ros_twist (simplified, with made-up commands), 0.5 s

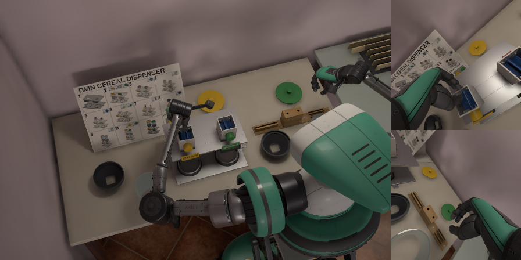R 467 -225 1005, -1 0 -100, 90 43 -1, 12, tips 15 33 125, 24 61 125, 7 60 125, -10 40 66, -21 39 59. L 467 317 997, -22 2 -98, -97 5 22, 17, tips 15 -34 124, 23 -59 125, 7 -72 131, -10 -40 66, -21 -39 59. Base. Camera -394 487 2464, 49 -12 -86, -28 -96 -2

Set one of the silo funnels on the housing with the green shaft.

right_twist: {linear: {x: 0.000, y: 0.000, z: 0.000}, angular: {x: 0.00, y: 0.00, z: 0.00}}
right_gripper: {position: 0.013}
right_thumb: {thumb_x: 0.000, thumb_y: 0.000, thumb_z: 0.000}
right_index: {index_x: 0.000, index_y: 0.000, index_z: 0.000}
right_middle: {middle_x: 0.000, middle_y: 0.000, middle_z: 0.000}
right_ring: {ring_x: 0.000, ring_y: 0.000, ring_z: 0.000}
right_little: {little_x: 0.000, little_y: 0.000, little_z: 0.000}
left_twist: {linear: {x: 0.045, y: 0.034, z: 0.046}, angular: {x: 0.00, y: 0.00, z: 0.00}}
left_gripper: {position: 0.012}
left_thumb: {thumb_x: 0.000, thumb_y: 0.000, thumb_z: 0.000}
left_index: {index_x: -0.001, index_y: -0.002, index_z: 0.002}
left_middle: {middle_x: -0.002, middle_y: 0.027, middle_z: -0.012}
left_ring: {ring_x: 0.000, ring_y: 0.000, ring_z: 0.000}
left_little: {little_x: 0.000, little_y: 0.000, little_z: 0.000}
cmd_vel: {linear: {x: 0.000, y: 0.000}, angular: {z: 0.000}}
